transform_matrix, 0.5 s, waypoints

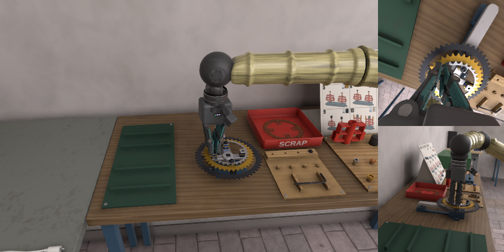R 699 14 93, 1 1 -100, -7 -100 -1, 8. Camera 119 229 558, 81 -20 -55, -25 -97 -2
matrix: 0.998 -0.065 0.006 0.699 -0.065 -0.998 0.010 0.014 0.006 -0.010 -1.000 0.093; gripper: 0.008

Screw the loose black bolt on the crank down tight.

matrix: 0.426 -0.905 0.008 0.691 -0.905 -0.426 0.005 0.001 -0.001 -0.009 -1.000 0.091; gripper: 0.000
